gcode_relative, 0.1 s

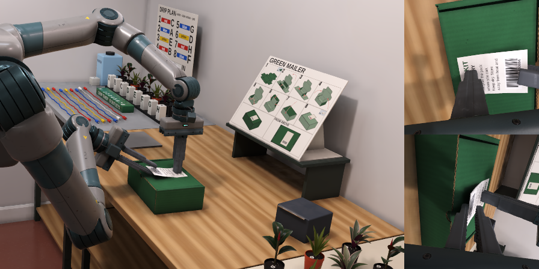R 558 102 97, 86 -22 -46, 47 -2 88, 13. L 647 95 89, 0 0 -100, -100 5 0, 0. Base. Camera -158 -1354 721, 50 82 -29, 87 -49 11

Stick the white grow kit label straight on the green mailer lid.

T1 G91 G1 X-6.4 Y0.6 Z4.1
